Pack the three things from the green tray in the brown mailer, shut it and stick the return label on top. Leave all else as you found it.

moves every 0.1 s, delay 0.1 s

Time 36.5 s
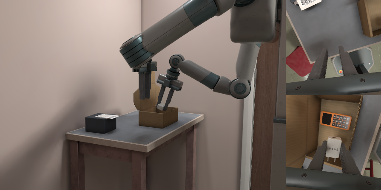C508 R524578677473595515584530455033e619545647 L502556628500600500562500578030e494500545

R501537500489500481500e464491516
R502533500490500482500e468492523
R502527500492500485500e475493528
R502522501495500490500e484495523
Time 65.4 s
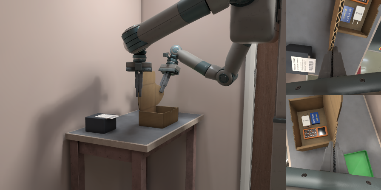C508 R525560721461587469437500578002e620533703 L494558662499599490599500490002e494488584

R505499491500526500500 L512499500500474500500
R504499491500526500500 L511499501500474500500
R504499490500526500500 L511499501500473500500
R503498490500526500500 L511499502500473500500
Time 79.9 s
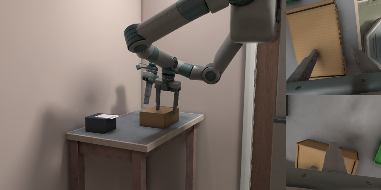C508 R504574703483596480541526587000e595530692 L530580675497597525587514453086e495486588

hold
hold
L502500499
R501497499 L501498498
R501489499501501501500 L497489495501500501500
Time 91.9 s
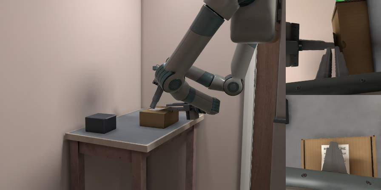C508 R512577690460591503559523577000e619543674 L533574676427513567513599494012e527527579

L523487479e511514475
R501499499 L522482479500500501513e509512476
R504495498 L521479481e507509481
R509490495 L518479483e507509481
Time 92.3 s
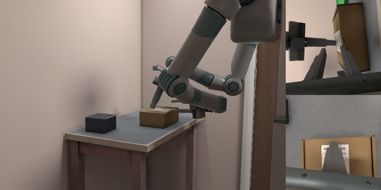C508 R512577690460591503559523577000e619543674 L540571670427514567513599493040e530531572

R516490491 L512484488e506506486
R522492488
R522499488
R518505491
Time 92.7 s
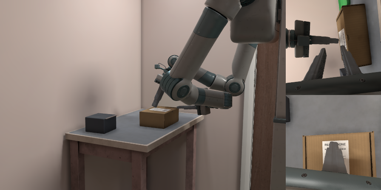C508 R516575688460591503559523577000e621544674 L545565666427514567512599493040e532533567

R511509494
R505510497
R502508499
hold
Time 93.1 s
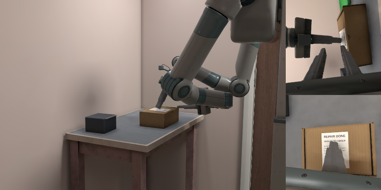C508 R520577686460591503559523577000e626545672 L545565665427513567512599494040e532533567

hold
R501501499
R503495498
R507489496
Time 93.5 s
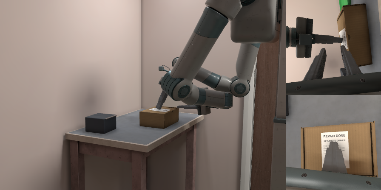C508 R520578686460591503559523577000e626545672 L545565665427513567512599494040e532533567

R515488492
R521490489
R522498488
R517505490
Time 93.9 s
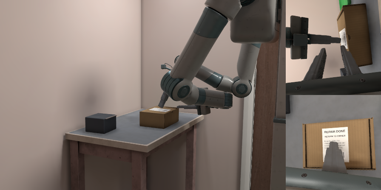C508 R524575684460591503559523577000e628546671 L544565665427513567512599494040e532533567

R511510494
R505512497
hold
R501505499
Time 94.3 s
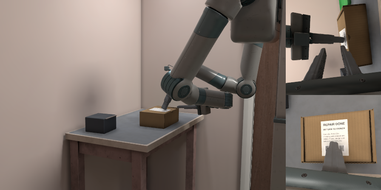C508 R528578682460592503559523577000e633546669 L545565665427513567512599494040e532533567

hold
R501502499
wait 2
R501493499
R500484499500500500514
R497469501501500501500
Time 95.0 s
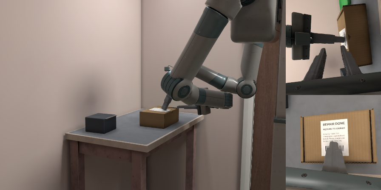C508 R528578682460591503559523577000e634546669 L545565665427513567512599494040e532533567

R493457503501500502531 L501499499
R487452506502500503500
R483453508502500504517
R483460508503500504500
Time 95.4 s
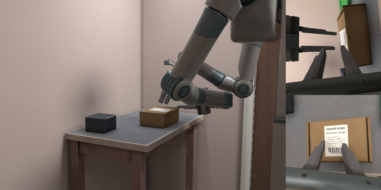C508 R526568683458591504559524578045e629546671 L545565665427513567512599494040e532533567

R485469507502500504500
R491481504
R496489502
hold
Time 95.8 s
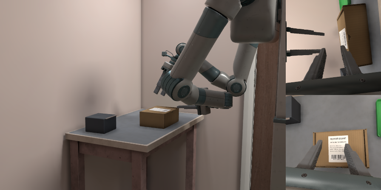C508 R521557685455589506558524578060e622544673 L545565665427513567512599494040e532533567

hold
hold
hold
hold
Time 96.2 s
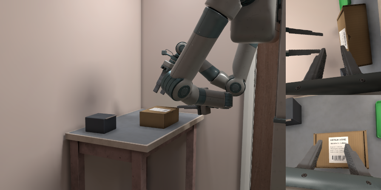C508 R521556686454589506557524578060e621544673 L545565665427513567512599494040e532533567

hold
R500499499
hold
hold
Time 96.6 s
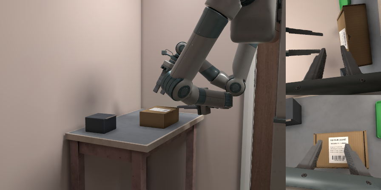C508 R521556686454589506557524578060e621544673 L545565665427513567512599494040e532533567

hold
hold
hold
hold
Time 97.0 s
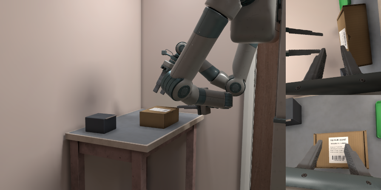C508 R520556686454589506557524578060e621544673 L545565665427513567512599494040e532533567

done
